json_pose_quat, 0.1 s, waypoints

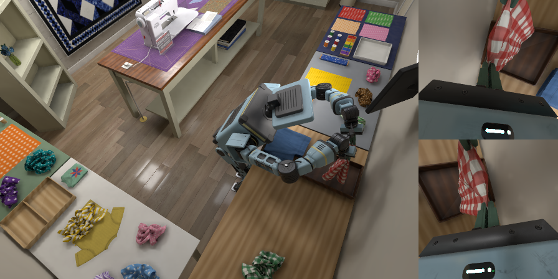R 632 -57 331, 47 24 -85, 88 -9 47, 3. L 639 66 329, 45 -24 -86, -89 -2 -46, 4. Base. Camera 342 -996 1576, -33 46 -82, 87 48 -8
{"right": {"position": [0.632, -0.057, 0.331], "rotation": [0.083, 0.690, 0.669, 0.263], "gripper": 0.003}, "left": {"position": [0.639, 0.066, 0.329], "rotation": [0.084, -0.667, 0.696, -0.254], "gripper": 0.004}, "base": [0.000, 0.000, 0.000]}

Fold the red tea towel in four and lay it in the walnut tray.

{"right": {"position": [0.631, -0.057, 0.332], "rotation": [0.083, 0.691, 0.668, 0.264], "gripper": 0.000}, "left": {"position": [0.639, 0.065, 0.329], "rotation": [0.085, -0.668, 0.695, -0.252], "gripper": 0.000}, "base": [0.011, 0.019, 0.000]}
